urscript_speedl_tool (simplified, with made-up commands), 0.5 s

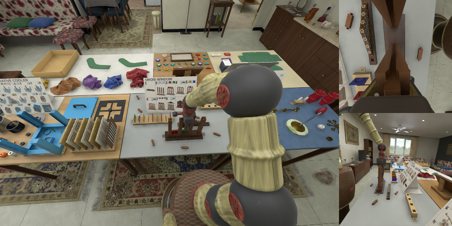R 113 789 438, 0 100 0, 5 0 -100, 16. Base. Camera 915, 0 81 58, 100 0 0

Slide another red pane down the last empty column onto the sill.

speedl(in_tool([0.000, 0.001, -0.138, 0.00, 0.00, 0.00]), a=5)
rq_move(224)
set_base([0.000, 0.000, 0.000])
